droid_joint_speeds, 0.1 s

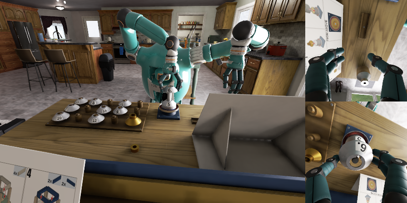R joints 154 24 -107 95 -46 62 137, 369 117 149, 1 2 -100, -60 80 1, 77, tips 0 -48 146, 12 45 147, -12 46 147. L joints 134 105 -97 110 -70 96 -131, 415 398 204, 0 -1 -100, -95 -30 0, 57, tips 0 37 146, 12 -37 147, -12 -37 147. Torso joints 413. Base. Camera 1119 260 423, -86 -28 -42, -31 95 0

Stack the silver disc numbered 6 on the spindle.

[0.00, 0.00, 0.00, 0.00, 0.00, 0.00, 0.00, 0.51, 0.000, 0.000, 0.000, 0.000, 0.000, 0.000, 0.000, 0.000, 0.000, 0.00, 0.00, 0.00, 0.00, 0.00, 0.00, 0.00, 0.55, 0.000, 0.000, 0.000, 0.000, 0.000, 0.000, 0.000, 0.000, 0.000, 0.000, 0.000, 0.000, 0.00]
